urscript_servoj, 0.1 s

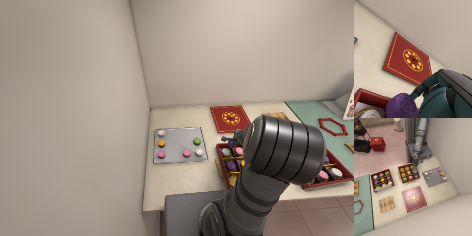R joints -5 7 -36 139 -66 -6 66, 393 -168 116, 1 0 -100, 89 -45 1, 24, tips 13 14 104, 13 63 105, 6 37 55. Torso joints 580. Base. Head -5 48. Camera 18 152 731, 67 -5 -74, -8 -100 0
servoj([-0.0933, 0.1243, -0.6208, 2.4296, -1.1528, -0.1029, 1.1555])
rq_move(181)
set_thumb([0.013, 0.014, 0.104])
set_index([0.013, 0.063, 0.105])
set_middle([0.006, 0.037, 0.055])
set_torso([0.580])
set_base([0.000, 0.000, 0.0000])
set_head([-0.0805, 0.8301])

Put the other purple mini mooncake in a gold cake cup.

servoj([0.0260, 0.1400, -0.6878, 2.4315, -1.1689, -0.1140, 1.1766])
rq_move(228)
set_thumb([0.013, 0.022, 0.103])
set_index([0.014, 0.053, 0.103])
set_middle([0.006, 0.038, 0.053])
set_head([-0.0826, 0.8300])
